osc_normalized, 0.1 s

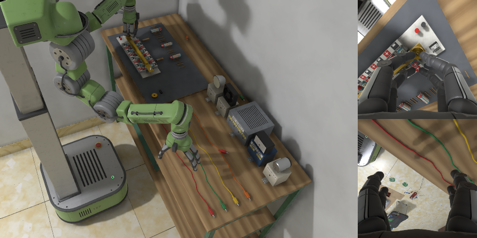R 331 -539 92, 1 -11 -99, 63 -77 9, 126, tips 18 -74 147, 18 74 147, -18 74 147, -18 -74 147. L 471 280 75, 0 0 -100, 66 76 0, 7, tips 19 11 147, 18 -12 147, -18 -11 147, -18 11 146. Base. Camera -49 -1109 1206, 33 52 -78, 88 -47 6

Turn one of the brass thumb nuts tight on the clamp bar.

[0.000, 0.000, 0.000, 0.000, 0.000, 0.000, -1.00, 0.000, 0.000, 0.000, 0.000, 0.000, 0.000, 0.000, 0.000, 0.000, 0.000, 0.000, 0.000, 0.007, 0.022, -0.001, 0.001, 0.000, 0.352, 0.88, 0.000, 0.000, 0.000, 0.000, 0.000, 0.000, 0.000, 0.000, 0.000, 0.000, 0.000, 0.000, 0.000, 0.000, 0.000]
